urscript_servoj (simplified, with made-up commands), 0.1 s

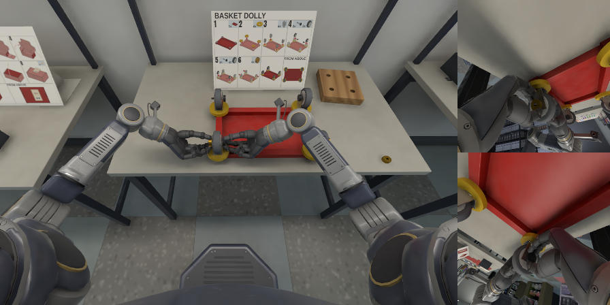R joints 42 40 -69 85 84 -74 112, 475 7 86, -2 100 0, 4 0 -100, 18, tips 13 30 124, 24 62 125, 5 63 125, -10 43 55, -22 42 51. L joints 54 52 -82 81 104 -76 114, 473 70 86, 3 -100 0, 18 1 98, 20, tips 17 -29 124, 23 -64 124, 6 -64 124, -10 -40 63, -21 -39 56. Torso joints 550. Base. Head 0 57. Camera 104 0 598, 54 0 -84, 0 -100 0
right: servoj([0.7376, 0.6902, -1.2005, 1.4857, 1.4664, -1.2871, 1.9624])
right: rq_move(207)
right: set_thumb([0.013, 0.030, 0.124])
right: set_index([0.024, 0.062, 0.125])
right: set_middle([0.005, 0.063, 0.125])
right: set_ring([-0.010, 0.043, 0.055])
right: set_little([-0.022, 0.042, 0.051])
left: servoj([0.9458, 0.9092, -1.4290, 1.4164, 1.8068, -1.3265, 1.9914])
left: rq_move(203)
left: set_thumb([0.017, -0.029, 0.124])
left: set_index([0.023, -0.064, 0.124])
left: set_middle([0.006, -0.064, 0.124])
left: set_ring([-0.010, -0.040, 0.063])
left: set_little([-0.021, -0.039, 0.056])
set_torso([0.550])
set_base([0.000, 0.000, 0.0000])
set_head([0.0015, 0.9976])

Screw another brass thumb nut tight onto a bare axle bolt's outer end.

right: servoj([0.5879, 0.8184, -1.1420, 1.2560, 1.7047, -1.4889, 2.2134])
right: rq_move(247)
right: set_thumb([0.016, 0.047, 0.119])
right: set_index([0.022, 0.053, 0.122])
right: set_middle([0.006, 0.056, 0.122])
right: set_little([-0.021, 0.042, 0.051])
left: servoj([1.1348, 0.7718, -1.5020, 1.6037, 1.5957, -1.1043, 1.6906])
left: rq_move(243)
left: set_thumb([0.016, -0.045, 0.120])
left: set_index([0.023, -0.060, 0.123])
left: set_middle([0.006, -0.059, 0.122])
left: set_ring([-0.010, -0.040, 0.060])
left: set_little([-0.020, -0.040, 0.055])
set_base([0.000, 0.000, 0.0002])
